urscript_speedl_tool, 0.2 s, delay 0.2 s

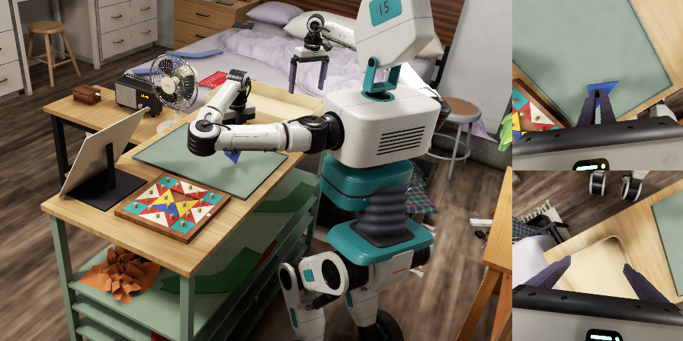R 262 726 1833, 0 100 0, -89 0 -46, 128. L -9 830 1471, 0 100 1, 82 -1 57, 10. Base. Camera 1687, 4 52 85, 100 -8 0

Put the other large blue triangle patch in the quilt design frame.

speedl(in_tool([0.000, 0.000, 0.000, 0.00, 0.00, 0.00]), a=5) # right
rq_move(0) # right
speedl(in_tool([-0.024, -0.275, -0.001, 0.01, -0.01, -1.22]), a=5) # left
rq_move(255) # left
set_base([0.000, 0.000, 0.00])
